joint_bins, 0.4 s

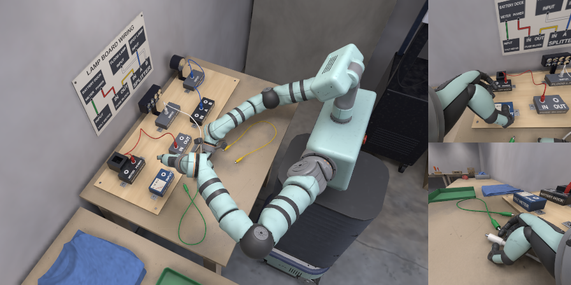R joints 73 1 -61 58 105 -50 26, 432 256 880, -55 44 -71, 63 78 0, 9, tips 14 22 91, 15 52 92, 5 36 62. L joints 58 102 -43 117 95 -51 94, 521 330 1083, 23 -52 -83, -91 -41 0, 24, tips 13 -14 91, 14 -65 91, 6 -36 62. Torso joints 231. Base. Camera 93 855 2120, 26 -51 -82, -89 -45 0

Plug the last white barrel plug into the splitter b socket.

128 128 128 128 128 128 128 0 128 131 127 129 124 127 128 128 128 128 128 128 128 128 128 128 75 128 128 128 128 128 128 128 128 128 128 128 128 128
